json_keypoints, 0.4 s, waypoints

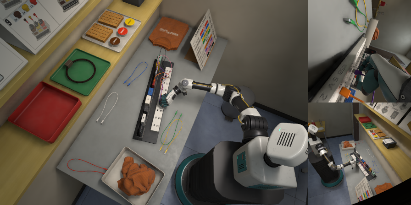R 517 -442 72, 90 1 -43, -2 100 -2, 5, tips 18 33 107, 18 59 109, 6 45 63, -10 43 56, -22 42 51. Base. Camera 495 220 1352, 4 -45 -89, -99 -12 2
{"arm": {"points": [408.8, -442.8, 123.0, 517.5, -454.0, 71.8, 517.0, -429.4, 71.3], "thumb": [17.9, 32.6, 106.6], "index": [18.1, 59.2, 108.5], "middle": [6.3, 45.2, 63.4], "ring": [-9.9, 43.2, 56.1], "little": [-22.2, 42.1, 51.2]}, "base": [0.0, 0.0, 0.000]}

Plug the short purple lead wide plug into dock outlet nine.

{"arm": {"points": [407.7, -445.7, 114.2, 517.6, -451.0, 65.4, 516.6, -431.0, 65.0], "thumb": [17.8, 36.7, 104.5], "index": [19.2, 53.2, 105.5], "middle": [6.3, 45.2, 63.5], "ring": [-9.9, 43.3, 55.9], "little": [-21.8, 42.1, 51.2]}}
